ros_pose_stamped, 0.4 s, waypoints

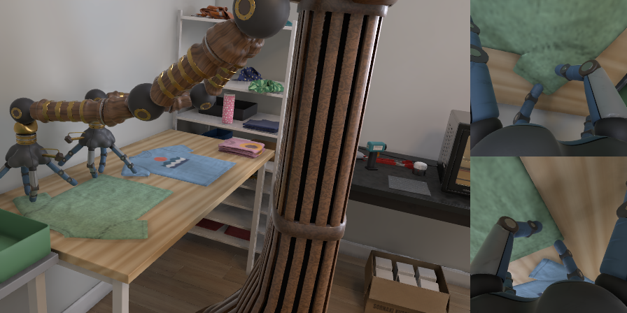R 673 -247 815, -1 0 -100, 3 -100 0, 40, tips 0 -30 179, 146 0 157, 0 30 179, -146 0 157. L 795 13 814, -1 0 -100, -68 74 1, 40, tips 0 30 179, 143 0 161, 0 -30 179, -146 0 157. Base. Camera 54 1207 1427, 6 -95 -32, -99 -9 9
right_pose: {position: {x: 0.6734, y: -0.2474, z: 0.8147}, orientation: {x: -1.000, y: -0.016, z: 0.005, w: 0.002}}
right_gripper: {position: 0.0397}
right_thumb: {thumb_x: 0.0000, thumb_y: -0.0297, thumb_z: 0.1789}
right_index: {index_x: 0.1464, index_y: 0.0000, index_z: 0.1571}
right_middle: {middle_x: 0.0000, middle_y: 0.0296, middle_z: 0.1790}
right_ring: {ring_x: -0.1459, ring_y: 0.0000, ring_z: 0.1571}
left_pose: {position: {x: 0.7952, y: 0.0132, z: 0.8144}, orientation: {x: 0.363, y: -0.932, z: -0.003, w: 0.002}}
left_gripper: {position: 0.0402}
left_thumb: {thumb_x: 0.0000, thumb_y: 0.0300, thumb_z: 0.1789}
left_index: {index_x: 0.1427, index_y: 0.0000, index_z: 0.1606}
left_middle: {middle_x: 0.0000, middle_y: -0.0297, middle_z: 0.1789}
left_ring: {ring_x: -0.1462, ring_y: 0.0000, ring_z: 0.1572}
base: {forward: 0.0000, left: 0.0000, turn_left: 0.000}

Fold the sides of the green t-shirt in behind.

right_pose: {position: {x: 0.6772, y: -0.2456, z: 0.7987}, orientation: {x: -1.000, y: 0.011, z: 0.001, w: 0.000}}
right_gripper: {position: 0.0395}
right_thumb: {thumb_x: 0.0000, thumb_y: -0.0291, thumb_z: 0.1780}
right_index: {index_x: 0.1471, index_y: 0.0000, index_z: 0.1571}
right_middle: {middle_x: 0.0000, middle_y: 0.0297, middle_z: 0.1793}
right_ring: {ring_x: -0.1456, ring_y: 0.0000, ring_z: 0.1576}
left_pose: {position: {x: 0.7993, y: 0.0151, z: 0.7989}, orientation: {x: 0.363, y: -0.932, z: -0.001, w: 0.001}}
left_gripper: {position: 0.0404}
left_index: {index_x: 0.1470, index_y: 0.0000, index_z: 0.1564}
left_middle: {middle_x: 0.0000, middle_y: -0.0301, middle_z: 0.1792}
left_ring: {ring_x: -0.1468, ring_y: 0.0000, ring_z: 0.1566}
